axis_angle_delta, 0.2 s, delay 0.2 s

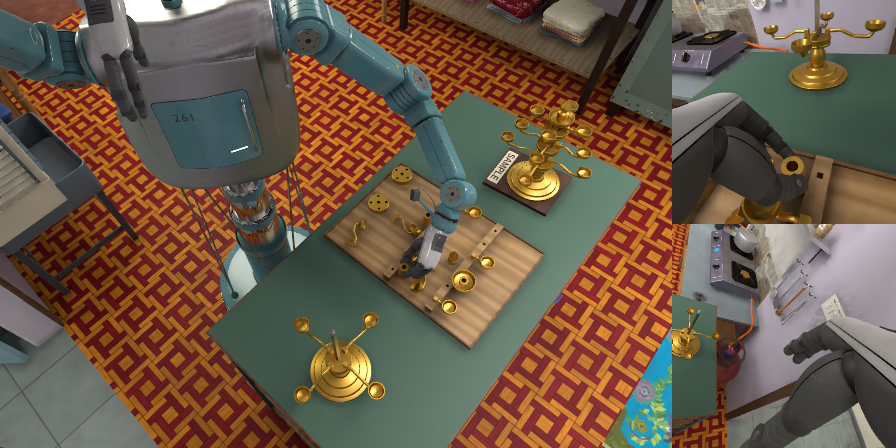R 287 -30 1455, 0 0 -100, 100 0 0, 96, tips 15 -12 123, 21 106 124, 4 106 125. L 380 392 878, -9 -53 -84, -99 17 0, 9, tips 15 -28 124, 16 -61 125, 7 -44 71. Base. Camera 909 209 1939, -54 3 -84, 15 99 -7

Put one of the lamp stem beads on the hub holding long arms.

right position: 0.0 0.0 0.0
left position: 0.0 0.0 1.1; gripper: 0.0; thumb: 0.1 -1.5 -0.4; index: 0.2 1.4 -0.5; middle: 0.0 0.0 -0.5
base: 0.0 0.0 0.0
